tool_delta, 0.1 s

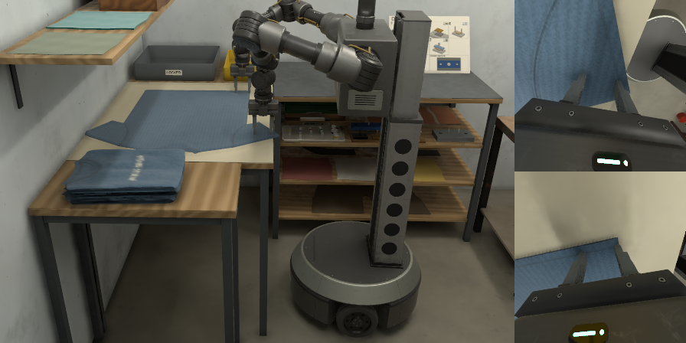R -67 788 2399, 0 100 0, 100 0 -2, 50. L 24 788 1902, 0 100 0, 100 0 -2, 50. Base. Camera 803, 0 45 89, 100 0 0

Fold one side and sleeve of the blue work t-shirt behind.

R501501502 L500500502
